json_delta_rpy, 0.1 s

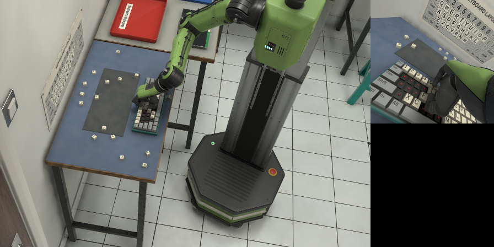R 321 -413 27, 1 1 -100, 33 -94 -1, 10, tips 18 29 107, 18 64 108, 7 43 66, -11 42 59. Base. Camera 1401 170 1517, -58 -21 -79, -46 88 10

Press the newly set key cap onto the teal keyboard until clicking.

{"arm": {"middle": {"middle_x": 0.0, "middle_y": 0.0, "middle_z": 3.4}, "ring": {"ring_x": 1.0, "ring_y": -1.7, "ring_z": 1.4}}}
